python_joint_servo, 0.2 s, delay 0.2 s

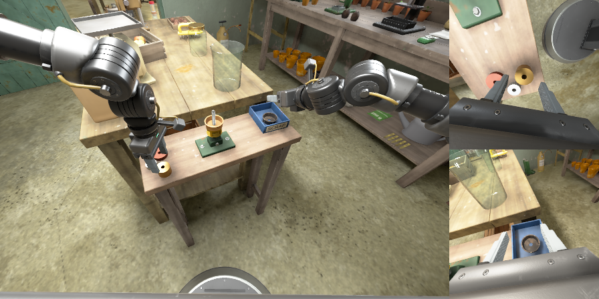R joints 86 43 -82 106 -44 -36 -66, 696 -190 138, 80 29 -52, 34 -94 0, 66. L joints 121 25 -125 120 -59 15 84, 462 201 67, 0 0 -100, -99 10 1, 63. Torso joints 608. Camera 129 1 501, 65 1 -76, 1 -100 0
right.servo_j([1.497, 0.750, -1.438, 1.845, -0.773, -0.636, -1.148])
right.gripper.move(0.066)
left.servo_j([2.110, 0.443, -2.178, 2.090, -1.031, 0.256, 1.462])
left.gripper.move(0.063)
torso.move(0.608)

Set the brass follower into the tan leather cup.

right.servo_j([1.500, 0.750, -1.437, 1.844, -0.776, -0.634, -1.146])
left.servo_j([2.077, 0.436, -2.192, 2.088, -1.017, 0.217, 1.465])
torso.move(0.606)
